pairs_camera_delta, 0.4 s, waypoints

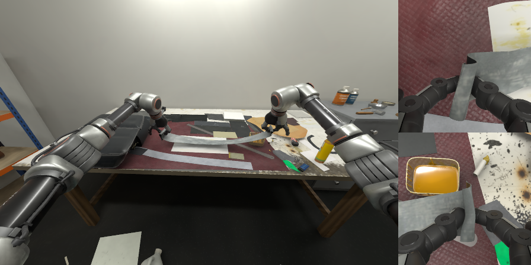R 383 -12 713, 22 54 82, 97 -2 -24, 0, tips 0 -7 144, 23 77 145, 0 11 144, -23 77 145. L -210 2 788, 3 59 81, 96 20 -18, 0, tips 0 10 143, 23 -78 145, 0 -7 144, -23 -77 145. Base. Camera 1194, 0 -87 -49

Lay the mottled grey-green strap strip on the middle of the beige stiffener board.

R: position x=+4 y=-8 z=+4 rotation rx=+0.8 ry=-0.1 rz=-0.3 thumb thumb_x=+0 thumb_y=+12 thumb_z=-5 index index_x=+0 index_y=+0 index_z=+0 middle middle_x=+0 middle_y=-15 middle_z=-7 ring ring_x=+0 ring_y=-1 ring_z=+0 | L: position x=-4 y=-47 z=-17 rotation rx=+5.6 ry=-0.2 rz=+1.5 grip=+1 thumb thumb_x=+0 thumb_y=-10 thumb_z=-4 index index_x=+0 index_y=+1 index_z=+0 middle middle_x=+0 middle_y=+16 middle_z=-7 ring ring_x=+0 ring_y=+1 ring_z=+1 | base forward=+0 left=+0 turn_left=+0.0
